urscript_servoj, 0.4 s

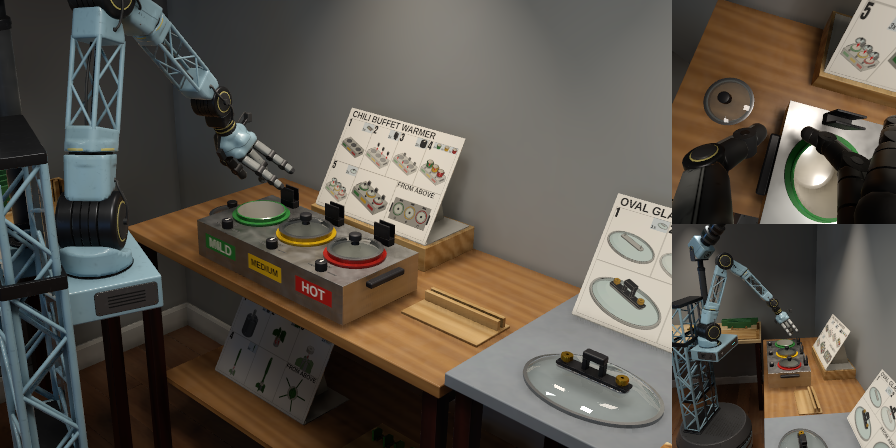R joints -63 17 -28 125 4 12 94, 577 369 190, 45 20 -87, 50 -87 6, 46, tips 0 -35 175, 30 125 157, 0 33 178, -30 124 157. Torso joints 462. Base. Camera -287 -1910 1066, 41 82 -39, 90 -44 0
servoj([-1.0983, 0.2882, -0.4832, 2.1741, 0.0648, 0.2089, 1.6409])
rq_move(179)
set_thumb([0.000, -0.035, 0.175])
set_index([0.030, 0.125, 0.157])
set_middle([0.000, 0.033, 0.178])
set_ring([-0.030, 0.124, 0.157])
set_torso([0.462])
set_base([0.000, 0.000, 0.0000])

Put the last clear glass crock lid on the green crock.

servoj([-1.0807, 0.4024, -0.3466, 2.0529, 0.1181, 0.2199, 1.5890])
set_thumb([0.000, -0.036, 0.175])
set_index([0.030, 0.124, 0.157])
set_base([0.000, 0.000, -0.0002])
